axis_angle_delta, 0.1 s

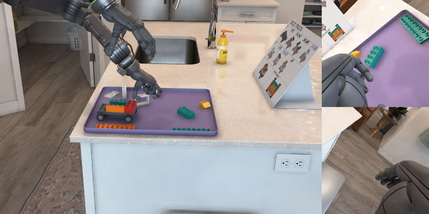R 575 -82 339, 0 0 -100, 100 0 0, 81, tips 13 -10 103, 18 89 104, 3 90 105, -11 90 102, -24 88 86. L 544 289 68, 0 1 -100, -95 -31 0, 26, tips 13 -13 90, 13 -66 91, 6 -37 61, -8 -34 54, -18 -34 48. Base. Camera 779 -954 588, -14 91 -40, 99 15 1

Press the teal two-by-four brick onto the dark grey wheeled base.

right position: 0.0 0.0 -0.1; rotation: 0.71 0.69 0.12 0.1
left position: 6.6 1.7 -0.8; rotation: 0.00 -0.04 1.00 11.0; gripper: 2.6; thumb: 0.0 0.0 0.0; index: 0.0 0.0 0.0; middle: 0.0 0.0 0.1; ring: 0.0 -0.1 0.0; little: 0.0 0.1 0.0
base: 0.0 0.0 0.0
